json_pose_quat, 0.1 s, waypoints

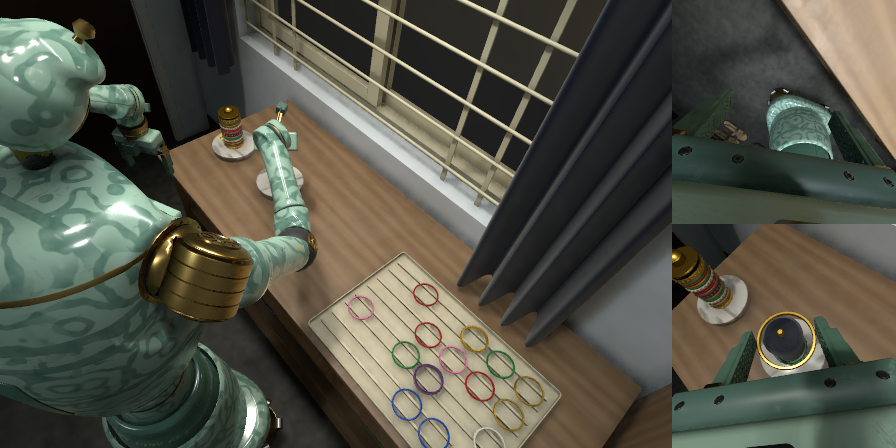R 648 3 188, 65 33 -68, 46 -89 1, 67. L 423 279 165, 1 0 -100, 17 -98 0, 110. Base. Camera -132 -501 980, 58 23 -78, 42 -90 5
{"right": {"position": [0.648, 0.003, 0.188], "rotation": [0.091, -0.891, -0.218, -0.388], "gripper": 0.067}, "left": {"position": [0.423, 0.279, 0.165], "rotation": [0.001, -0.996, -0.087, -0.004], "gripper": 0.110}, "base": [0.000, 0.000, 0.000]}

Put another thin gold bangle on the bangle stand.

{"right": {"position": [0.659, 0.016, 0.187], "rotation": [0.102, -0.885, -0.233, -0.389], "gripper": 0.064}, "base": [0.000, -0.001, 0.001]}
